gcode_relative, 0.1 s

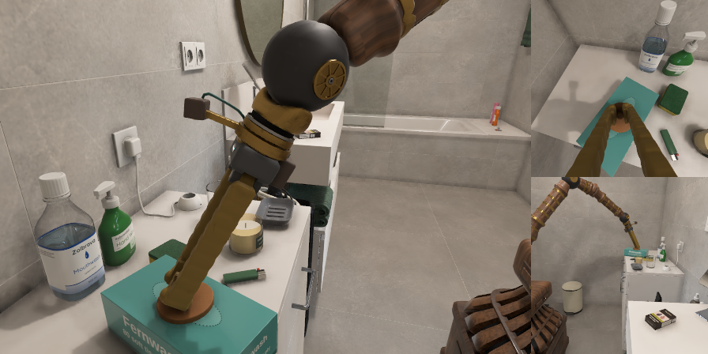R 925 608 69, 46 18 -87, 37 -93 0, 15. Camera 720 930 367, 24 -90 -37, -97 -26 0

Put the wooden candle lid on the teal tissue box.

G91 G1 X0.0 Y0.0 Z0.0 A0.0 B0.0 C0.0 S26.8
